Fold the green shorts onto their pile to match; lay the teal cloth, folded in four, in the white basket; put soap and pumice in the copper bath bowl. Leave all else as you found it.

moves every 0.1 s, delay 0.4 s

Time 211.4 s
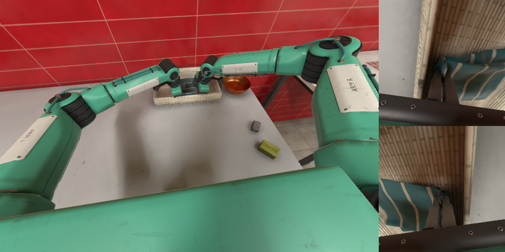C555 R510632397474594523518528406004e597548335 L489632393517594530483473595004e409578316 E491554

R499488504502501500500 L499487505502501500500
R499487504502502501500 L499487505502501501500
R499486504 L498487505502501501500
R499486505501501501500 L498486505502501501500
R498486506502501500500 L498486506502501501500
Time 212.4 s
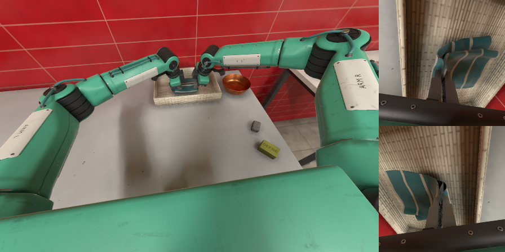C555 R509621402474592528514532406004e597543334 L488621400516592535487467594004e410571318 E491554

R498478508 L498478508502500500500
R497477508502500501500 L497477508503500500500
R497477509503500500500 L497477509
R498477509503500500500 L497477509502500501500
R498478510502500501500 L498478510503500501500
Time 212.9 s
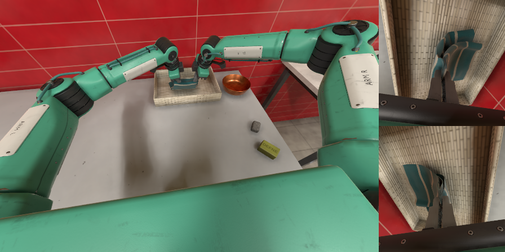C555 R509612407473591532512536408004e597539334 L488612404516591538489464593004e412567319 E491554

R498480511502500501500 L498481510503500500500
R498485511503500500500 L497485511503500500500e506489502
R497488512503501500500 L497488512503500500500e507490502
R497492513503500500500 L497492513e512498503
R497495515502500500500 L496496514502500501500e513501503
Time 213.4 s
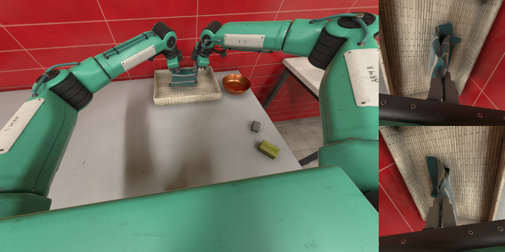C555 R508600412472589535512540409004e595536334 L487600410515590542489460591004e414561320 E491554

R497498517502500501500 L496498515502500501500e514500503
R496499517502500501500 L496498517502500500500e516500503
R496499517502500500500 L496498517502500500500e517500503
R497499517502501500500 L496499516e518498503
R497499516502501500500 L496499516502499500500
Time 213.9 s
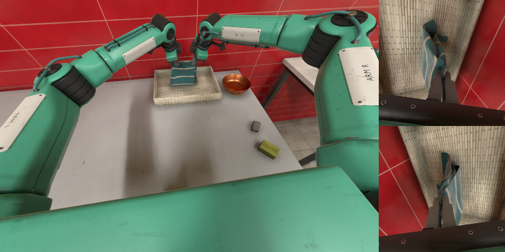C555 R506596420472588539511543411004e591535335 L485596418514588545489456589004e418558321 E491554

R497498515502500500500 L497499515
R497497514502500500500 L497498513502500500500
R498500512502500500500 L497499512
R498500512 L496500512502500501500
R498499512 L497500511
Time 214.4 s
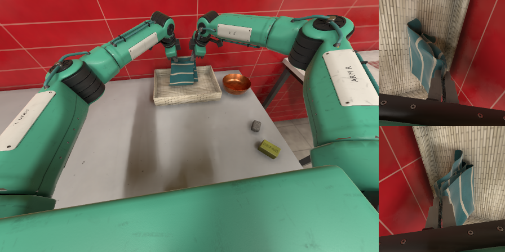C555 R505596430471586541511546412004e584538337 L484595427514587547489454588004e425556322 E491554

R498499511502500500500 L497500510
R497500510 L497500509502500500500
R498500510 L497499509
R498499509501500500500 L497500508
R499499505 L498500503
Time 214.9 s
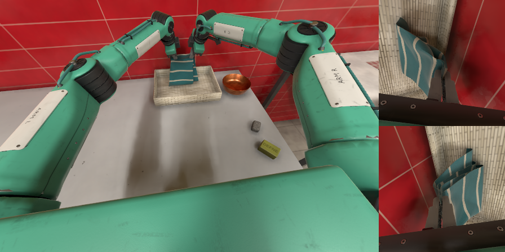C555 R504596437471586543511547413004e578541339 L483596435514586549489452587004e434556323 E491554

L499499499
hold
hold
hold
hold
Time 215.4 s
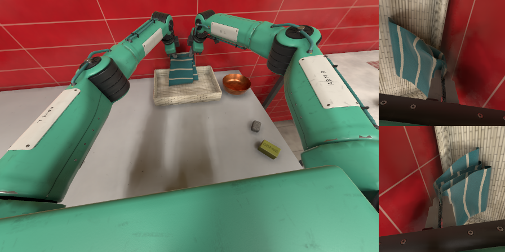C555 R503596442471585544511549413004e572543340 L482596440514585550489451586004e444554323 E491554

R499496502503500501500 L498496499503500501500
R498493505505500501500 L498493501505500501500
R498491506506501501500 L497492503506500501500
R498491505506501502500 L497492503506500501500
R498492505506500502500 L497493503506500501500
R499493505506500501500 L498493503505500501500
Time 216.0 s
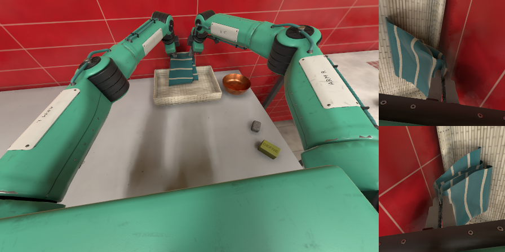C555 R503596443470583546511551415004e572543340 L482595441513584553490448585004e444554323 E491554

R499495503 L498495501503500500500
L499497499502500500500
hold
hold
hold
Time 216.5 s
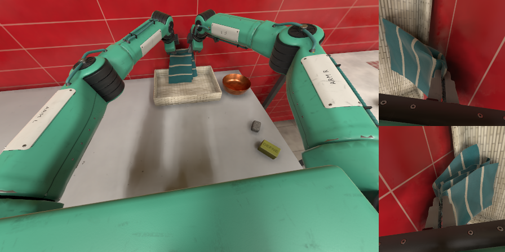C555 R502592447469578555509560420004e573543340 L481592444512579560491441580004e440555323 E491554

hold
R500498498 L498498496
L498498495
R500498498
hold
hold
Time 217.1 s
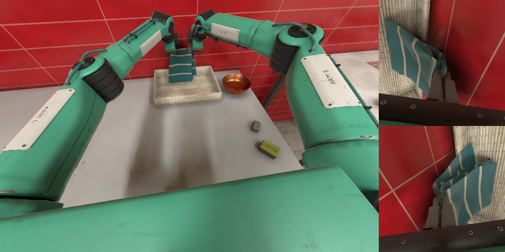C555 R502592447469578555509560420004e573543340 L481592444512578561491440579004e440555323 E491554

R502502493500500500500 L500501493499500500500
R502505487499500500500 L501504488
R503505485e509498499 L501506485499500500500
R502505484499500500500e508497499 L500507484
R502507483499499499500 L501508484498500499500
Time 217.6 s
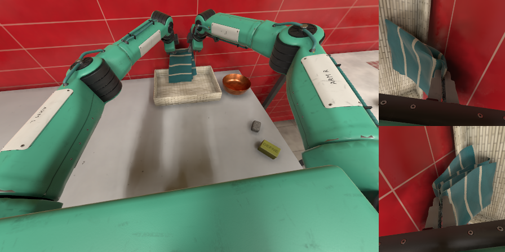C555 R502592447469578555509560420004e573542340 L481592443512578561491440579004e438555323 E491554

R503509483498499499500 L502509483
R503509483498500500500 L502509483498500500500
R503510481498500500500 L502510482498500500500
R503510479498500499500 L502511480497500499500e490505499
R503511479497500499500 L502512479497500499500e488503498
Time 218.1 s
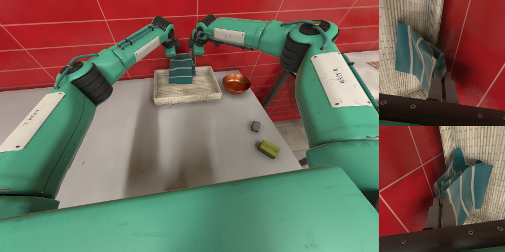C555 R503596440469579553510558419004e580540339 L482596437512580559490442581004e430558323 E491554

R503512478496500500500 L502512478497500500500e490507498
R504514477496500500500 L502513478496500500500e492509498
R504514477496500499500 L503514477496500499500
R504515476496500499500 L503515476496500499500
R503515476496500499500 L503515476496500499500
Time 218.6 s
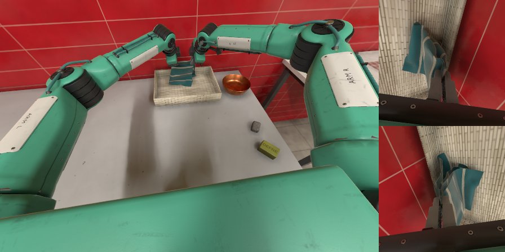C555 R505602431469581550510555417004e587540337 L483603428513582556489445583004e421560322 E491554

R504515476496500499500 L503515477496500500500
R504515477496500499500 L503515477496500500500
R503515478496500499500 L503515478496500499500
R503515480496500499500 L503515479496500499500
R502514481496500500500 L502515481496500499500
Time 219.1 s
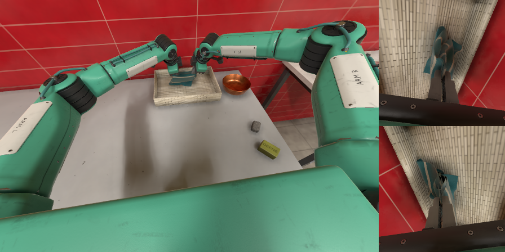C555 R507610419470585544510549413004e593540335 L485610416514586550489451587004e415565320 E491554

R502514482496500500500 L502514482496501500500
R502514483496500499500e501503500 L502514483496501500500e498505499
R503513484496500499500 L502513485496500499500
R502512485495500499500 L502512486495500499500
R502512487495500499500 L501512487495500499500
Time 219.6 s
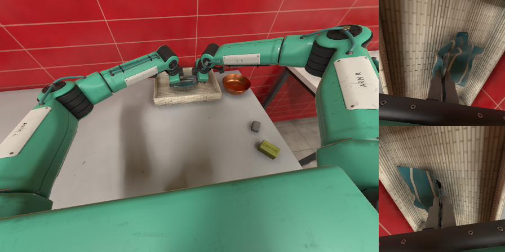C555 R509619408471588538511543410004e597542334 L487619405514589544488457590004e410570318 E491554

R502512488495500499500 L501512487495500499500
R502511488495500499500 L501512488495500499500
R501510489496500499500 L501510489496500499500
R501505493 L501505493
R500501496 L500501497499500500500
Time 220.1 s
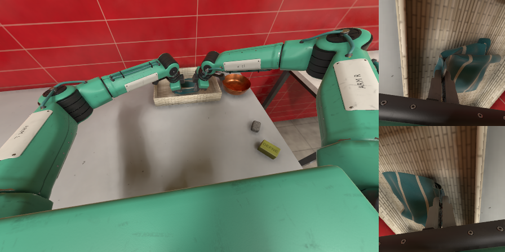C555 R510626401472591531511535407004e598543334 L488626398516592537488465593004e409573317 E491554

hold
hold
hold
hold
hold
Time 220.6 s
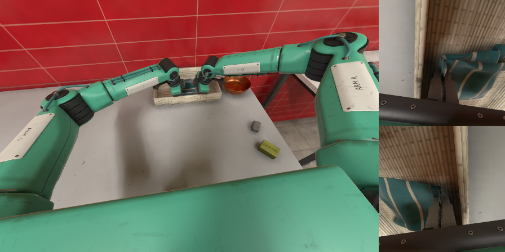C555 R511631397473593526512530405004e598545334 L489631394517593531488470595004e409575317 E491554

R499500500 L500500500
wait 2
R500499499
hold
R500496499 L499496500
R499492500 L499491501
R499487502 L499487501
R499486502 L499486501
R499485501 L499485501
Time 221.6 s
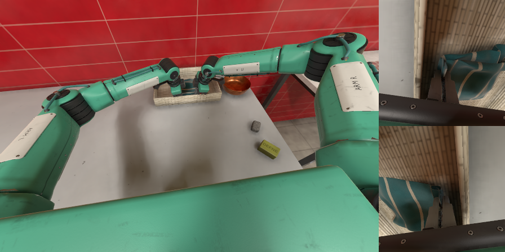C555 R510631397473593526512530405004e598545334 L489631394517594531488470595004e409575317 E491554

R499485501 L499485502
R499485501499499500500 L499484502
R499485501 L499484501
R499484502 L499484501
R500483501 L499483501e501490501
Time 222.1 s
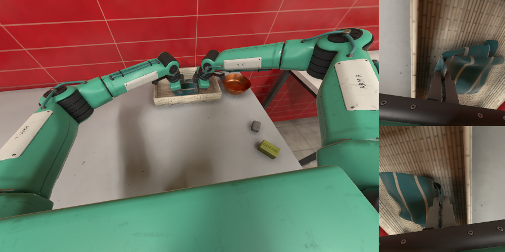C555 R510624398473593526512530405004e598543334 L489624395517594531488470595004e409573317 E491554

R500482501 L499482501
R499482500 L499482500
R499482500 L499481500
R499480500e496490500 L499480500
R500479500 L499480500
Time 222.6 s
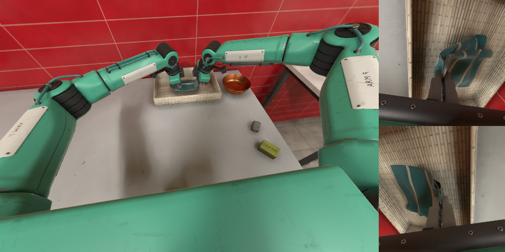C555 R510617399473593525513529405004e599540333 L489616397517593531488470595004e410568318 E491554

R499479500 L500479499
R500478500 L500478499
R500478499 L500478499
R500476498499500499500 L499476499499500500500
R499474498498500499500 L499474498498500499500
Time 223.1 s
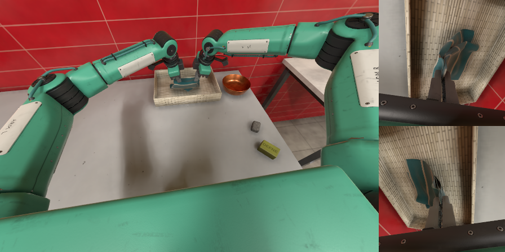C555 R510607400473593525512529405004e599535332 L489607398517593531488470595004e410564319 E491554

R499472497 L500472497498500499500
R500471497498500500500e497496500 L500471496498500500500e505483502
R501470496498500500500e497490498 L500470495498500500500
R501471495498500500500 L500470495
R500471494498500499500 L500471495498500499500
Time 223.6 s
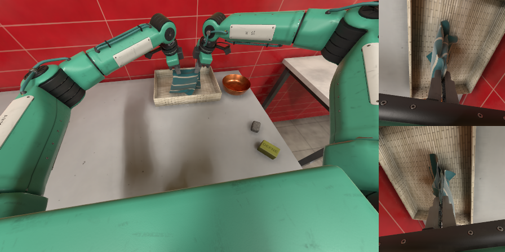C555 R510595400474594524513528405004e599531331 L489595397517594529488472595004e411558320 E491554

R500474494498500499500 L500474494
R500478494498500500500 L500478494498500500500
R500482493498500500500 L500482493498500500500
R501486493498500499500 L501487492498500500500
R501491492498500499500 L501492491498500499500
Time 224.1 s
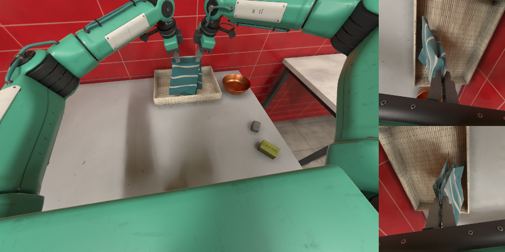C555 R510579398474594520513524404004e599524330 L489579396518595526488476596004e412549320 E491554

R501496488498500500500 L501495488497500499500
R502498483497500500500 L502497484497500499500
R503498479497500499500 L503498480497500500500
R503498477497500499500 L503498477497500500500e494499498
R503498478497500499500 L503498477497500500500
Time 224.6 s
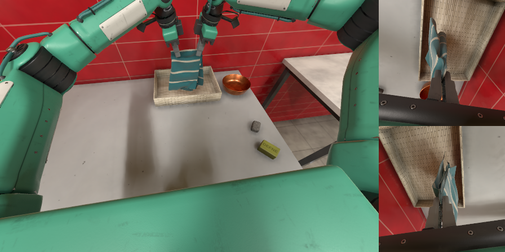C555 R511572395475595517513521403004e599521328 L490572392518596523487479597004e413545320 E491554

R503499480497500500500 L503499479497500499500
R502500483497500500500 L502501483
R502502486 L501502486498500500500
R501504487 L501504488
R501507488499500499500 L501507489
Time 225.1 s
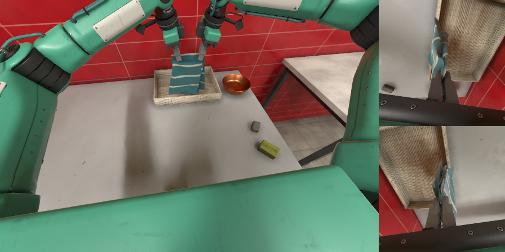C555 R513572384476596512513516402004e603520326 L491572382519597518487484598004e410545319 E491554

R501510489 L501510490499500499500
R501512491499500500500 L501512491498501499500
R501513492499500500500 L501513491
R501513492498500500500 L501513492499500500500
R500510494 L500510494
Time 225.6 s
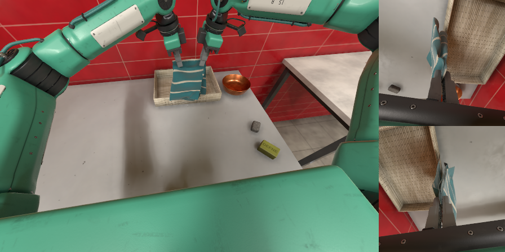C555 R514575378476597510513513402004e607520324 L492575375519597516487486598004e407547318 E491554

R499504497 L499504497
R499500498e498498500 L499500498
hold
hold
hold
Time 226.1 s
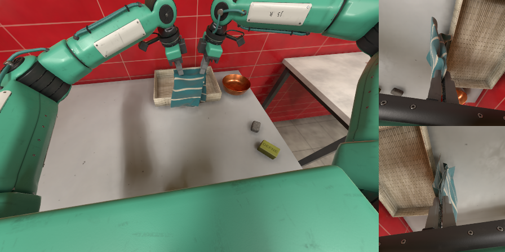C555 R514581375476597508513511401004e609523324 L493581372519597514487488598004e405552318 E491554

hold
hold
hold
hold
hold
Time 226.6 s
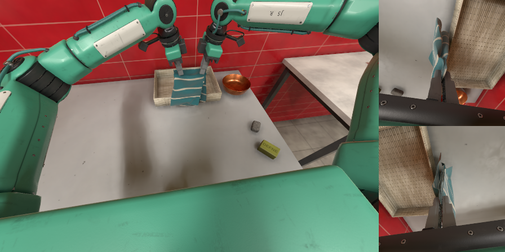C555 R514581375476597508513511401004e609522324 L493581372520597514487488598004e405552318 E491554

hold
hold
hold
hold
hold
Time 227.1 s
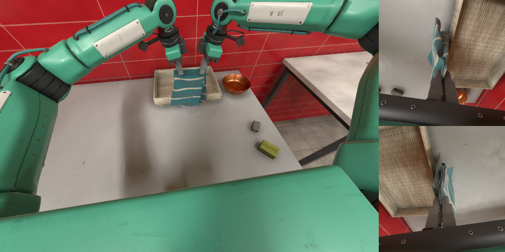C555 R514581375476597508513511401004e609522324 L493581372520597514487488598004e405552318 E491554

hold
hold
hold
hold
hold
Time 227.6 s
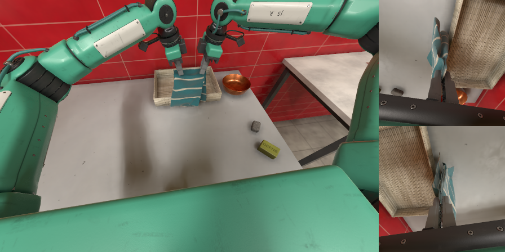C555 R514581375476597508513511401004e609522324 L493581372520597514487488598004e405552318 E491554

hold
R498500505501500500500 L498499505
R497500511 L497500511501500500500
R497501515501500500500 L497501514
R497501515 L497502514501500500500
R497501514502500500500 L497502514502500500500e504498501
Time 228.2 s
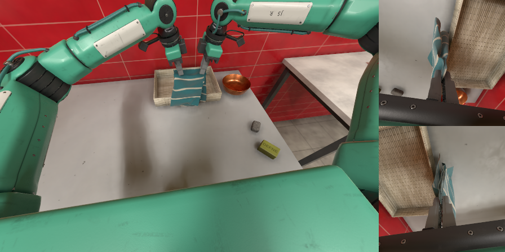C555 R514581375476597508513511401004e609522324 L493581372520597514487488598004e405552318 E491554

R496502514 L496502514
R496502515502500500500 L496501515
R497503517 L496503516501500500500
R497504517502500500500 L496505517502500500500
R496505517502500500500 L496505517
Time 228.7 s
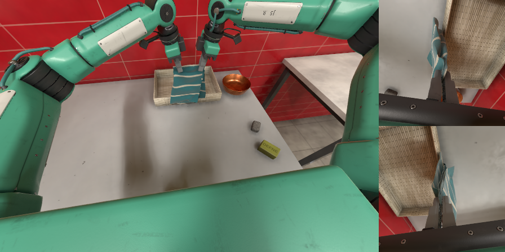C555 R513582382476597510513513402004e605523326 L492582379519597516487487598004e408551318 E491554

R496505517502500500500 L496505517502500500500
R496505518502500500500 L496506518
R496506519502500500500 L496507519502500501500
R496507519503500501500 L496507519503500501500
R496509519503500501500 L496509519503500501500
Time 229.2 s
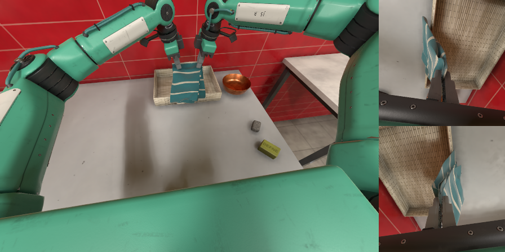C555 R511584392476596512513516402004e600525329 L490584389519596518488485598004e411551320 E491554

R496510519504500500500e487507507 L496510519503499500500
R496513519504500500500e486507507 L496513519504500500500
R496514519504500501500 L495515519504500501500
R497517519503501501500 L495516519504500501500
R497517520504501501500 L496516519504500501500
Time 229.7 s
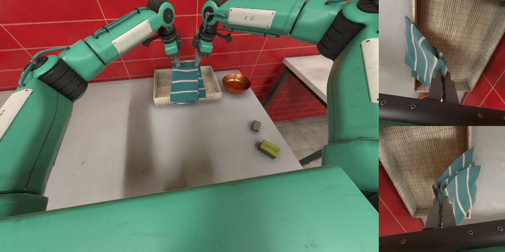C555 R509588402475596516513520403004e594529333 L488588400518596521488481597004e416553321 E491554

R496517519504500500500 L496518518504500500500
R496518517504500500500 L496518517504500500500
R496518516504500500500 L496518516504500501500
R497517516504500501500 L497518515504499501500
R497516515504500501500 L496517514504499500500
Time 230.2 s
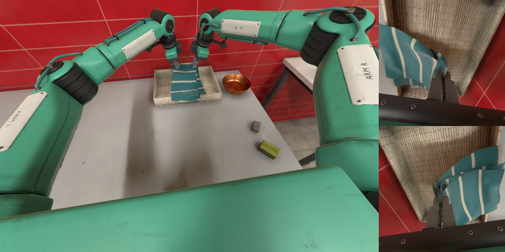C555 R507598413474594522512526404004e588534336 L486597411517595527488475596004e421557322 E491554

R497516513504500501500 L496516513504500500500
R497516513504500500500 L497516513503500501500
R498516512504500500500 L497516512503500501500
R498516511503500500500 L497516511504500501500
R498515510503500501500 L497515509
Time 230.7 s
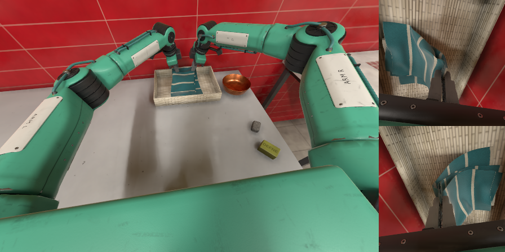C555 R506607423473592528512532406004e583542338 L485607420517593533488468594004e426562322 E491554

R498514509503501501500 L497515508503500500500
R498514508503500500500 L498514507503500500500
R498513506503500500500 L497513506503500501500
R499513505503500500500 L498513505503500501500
R500512505 L499513503
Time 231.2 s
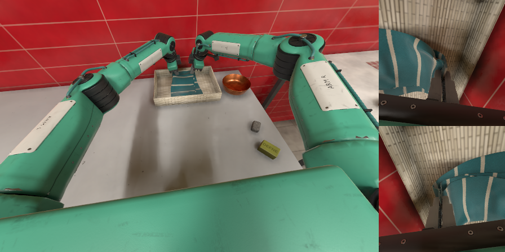C555 R505617430472590533512537408004e578548340 L484617427516591538488463592004e433566323 E491554

R499513504502500501500 L498513503502500500500
R498512503 L498512502
R499511502502500500500 L498511501502500500500
R499507500 L499506499
hold
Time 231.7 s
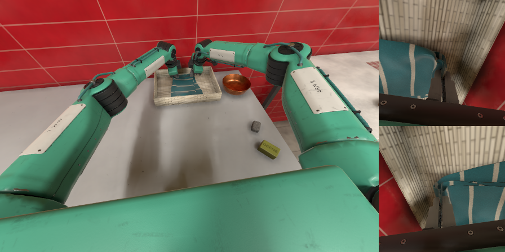C555 R504625434472589536512541410004e575554341 L483625431515589542489459591004e438570322 E491554

hold
hold
hold
hold
hold
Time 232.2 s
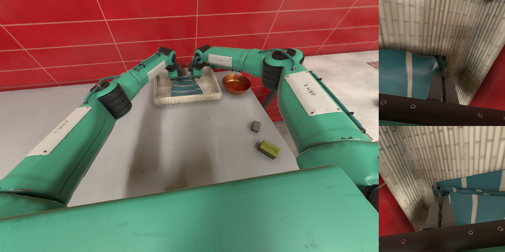C555 R504630435471588539512543411004e573558341 L483630433515588544489457590004e440572322 E491554

L499498497
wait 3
R499498506502500500515 L498498504502500501514
R498497513504500501500 L497497512504500501500
R497496515505500501500 L497496514506500501500
R498494512506501501500 L497495510506499502500
R498491507505501501500 L496492505505499502500
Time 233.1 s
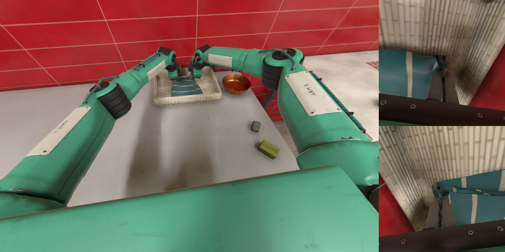C555 R504630435472588538512543410004e573557341 L483630433515588544489457590004e439572322 E491554

R499487503504500501500 L498487500504500501500
R499482500 L498481497
R499478498 L498477496
R500475497499500500500 L499475495499500499500
R501477495497500499500 L500477492497500499500
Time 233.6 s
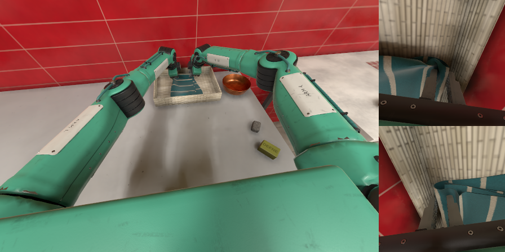C555 R503628442470584546510550414019e570559341 L482628440513585551490450586018e451570321 E491554

R501477492495500499500 L500477490495500499500e503484500
R501478489495500499500 L499477488495500499500
R503478487496500499500 L499477486496500499500
R503479486496500499500 L500479483496500499500
R504480484495500499500 L500480482496500499500
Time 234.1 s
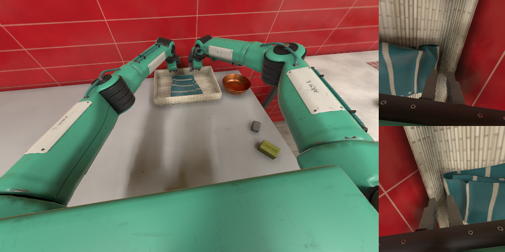C555 R503617442470584545510550414019e571553341 L481617440513585551489450586018e444566323 E491554

R504482483495500500500 L500482482496500499500
R505484483496500500500 L500484481496500499500
R505485483497500499500 L500485481496500499500
R504487482497500499500 L500487482496500499500
R504488483497500499500 L500488483497500499500
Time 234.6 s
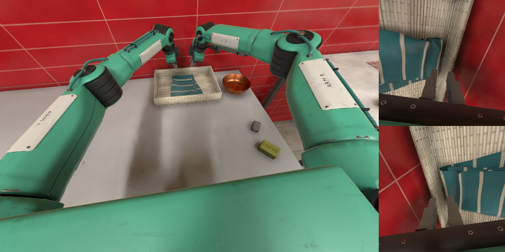C555 R505606436472588538511542410019e576546340 L482606433514589544489457590018e435560323 E491554

R504490484497500500500e506492498 L501489483497501500500
R504490485497500500500 L500490485497500500500
R502493490 L500494490
hold
L499500498
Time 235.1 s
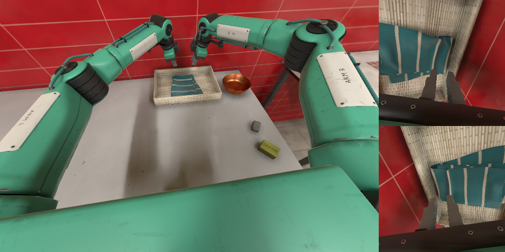C555 R507599428473591533511537408019e583540338 L482599424515591538488463592018e426557323 E491554

hold
hold
hold
hold
L490503491497500501527
